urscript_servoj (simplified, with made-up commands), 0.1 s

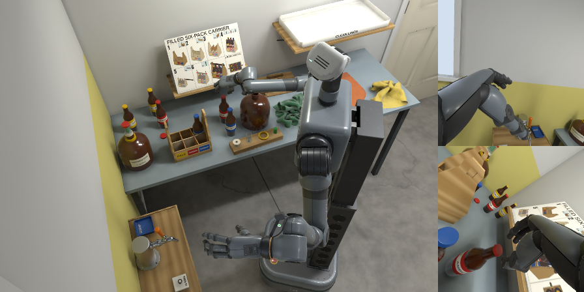R joints -9 46 -5 105 15 -42 14, 555 -459 232, 25 -29 -92, 97 12 22, 42, tips 17 17 123, 26 76 124, 6 76 124, -13 40 67. L joints -11 19 79 141 83 -87 32, 312 513 554, 70 -46 -55, -69 -64 -34, 96, tips 17 13 122, 29 -106 123, 6 -107 125, -18 -107 121. Torso joints 855. Base. Camera 154 973 1565, 19 -61 -77, -97 -24 -6
right: servoj([-0.1518, 0.7975, -0.0936, 1.8375, 0.2665, -0.7357, 0.2414])
right: rq_move(143)
right: set_thumb([0.017, 0.017, 0.123])
right: set_index([0.026, 0.076, 0.124])
right: set_middle([0.006, 0.076, 0.124])
right: set_ring([-0.013, 0.040, 0.067])
left: servoj([-0.1890, 0.3275, 1.3831, 2.4623, 1.4399, -1.5202, 0.5502])
left: rq_move(0)
left: set_thumb([0.017, 0.013, 0.122])
left: set_index([0.029, -0.106, 0.123])
left: set_middle([0.006, -0.107, 0.125])
left: set_ring([-0.018, -0.107, 0.121])
set_torso([0.855])
set_base([0.000, 0.000, 0.0000])

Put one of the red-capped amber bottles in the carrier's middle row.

right: servoj([-0.1518, 0.7889, -0.0949, 1.8367, 0.2578, -0.7373, 0.2472])
right: rq_move(147)
right: set_thumb([0.017, 0.019, 0.123])
right: set_index([0.026, 0.075, 0.124])
right: set_middle([0.006, 0.074, 0.124])
right: set_ring([-0.013, 0.040, 0.066])
set_base([0.000, 0.000, -0.0004])
